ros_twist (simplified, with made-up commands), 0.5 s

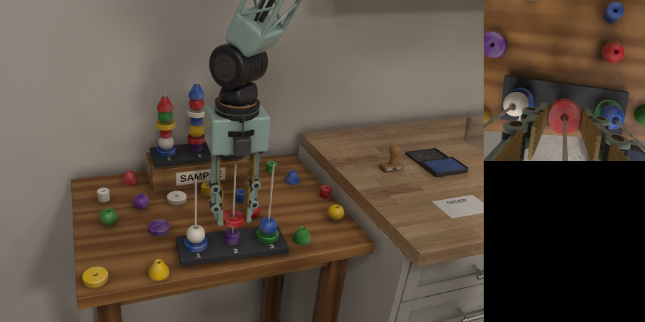R 657 436 105, -1 -1 -100, -7 -100 1, 50. Base. Camera -197 729 720, 83 -30 -47, -31 -95 5

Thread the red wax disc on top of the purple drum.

twist: {linear: {x: -0.001, y: 0.000, z: -0.050}, angular: {x: 0.00, y: -0.01, z: 0.00}}
gripper: {position: 0.062}
cmd_vel: {linear: {x: 0.000, y: 0.000}, angular: {z: 0.000}}
